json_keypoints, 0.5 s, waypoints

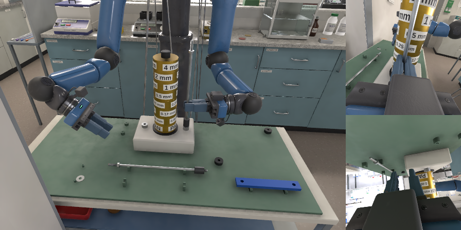R 512 -154 96, -4 76 -64, -100 -6 0, 26. L 418 105 160, 23 -97 0, -97 -23 0, 7. Base. Camera 1058 124 547, -83 -9 -56, -12 99 2
{"right": {"points": [517.8, -245.6, 173.4, 535.2, -152.6, 96.1, 489.6, -155.5, 95.9]}, "left": {"points": [390.5, 221.6, 159.4, 405.0, 101.7, 159.5, 431.4, 108.0, 159.6]}, "base": [0.0, 0.0, 0.000]}

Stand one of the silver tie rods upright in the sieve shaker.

{"right": {"points": [518.0, -245.7, 174.1, 535.3, -152.7, 96.8, 489.6, -155.7, 96.6]}, "left": {"points": [390.1, 222.1, 159.2, 396.4, 100.2, 159.3, 439.2, 110.4, 159.1]}, "base": [0.2, 0.4, 0.000]}
